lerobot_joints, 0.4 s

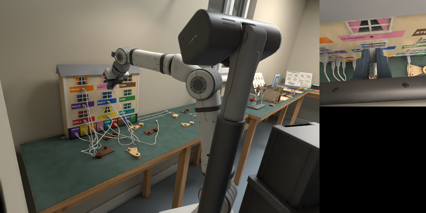R joints -36 12 76 -10 52 15, 589 348 1032, 60 27 -75, 41 -91 0, 11. Torso joints 194. Base. Camera -331 391 1246, 89 -32 -32, -31 -95 9
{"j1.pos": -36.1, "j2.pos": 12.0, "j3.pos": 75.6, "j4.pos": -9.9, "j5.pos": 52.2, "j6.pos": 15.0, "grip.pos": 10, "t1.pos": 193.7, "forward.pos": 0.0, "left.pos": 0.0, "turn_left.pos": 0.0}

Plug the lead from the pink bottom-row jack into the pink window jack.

{"j1.pos": -35.7, "j2.pos": 14.6, "j3.pos": 72.3, "j4.pos": -9.5, "j5.pos": 52.9, "j6.pos": 14.3, "grip.pos": 0, "t1.pos": 193.7, "forward.pos": 0.1, "left.pos": 0.0, "turn_left.pos": 0.0}
